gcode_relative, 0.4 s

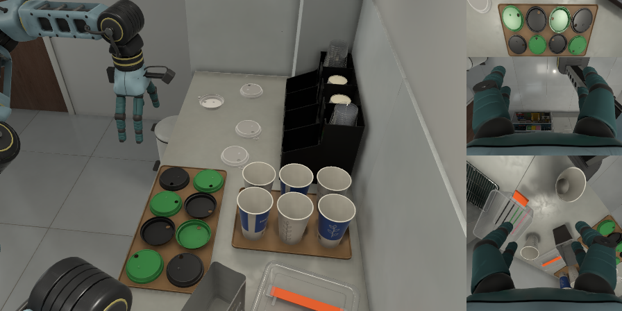R 429 -77 299, 0 1 -100, -65 76 0, 94, tips 19 -55 132, 19 55 132, -19 55 132, -19 -55 132. L 291 440 335, 0 -1 -100, 0 -100 1, 112, tips 19 66 131, 19 -66 131, -19 -66 131, -19 66 131. Base. Camera 586 -231 855, -9 74 -67, 99 12 0

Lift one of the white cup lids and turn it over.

T1 G91 G1 X-20.6 Y-87.9 Z-49.1 A0.0 B0.1 C21.4 S94.5
T1 M100 (thumb) 0.0 -0.7 -0.2
T1 M100 (index) 0.0 0.6 -0.4
T1 M100 (middle) 0.0 0.6 -0.4
T1 M100 (ring) 0.0 -0.6 -0.4
T2 G91 G1 X0.0 Y-0.4 Z0.1
